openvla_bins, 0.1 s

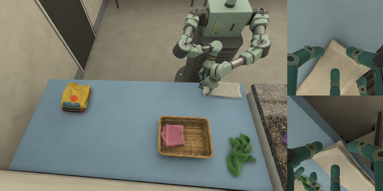R 478 -134 1190, -8 85 52, 98 -3 20, 50, tips 0 -33 147, 28 16 147, -28 17 147. L 459 -40 1110, 8 45 89, -82 -47 31, 44, tips 0 30 147, 26 -15 147, -26 -15 147. Base. Camera 1835, -7 -49 -87

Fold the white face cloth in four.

128 131 130 128 128 128 89 128 128 128 128 128 128 128 128 128 129 129 131 128 128 128 80 128 128 128 128 128 128 128 128 128 128 128 128
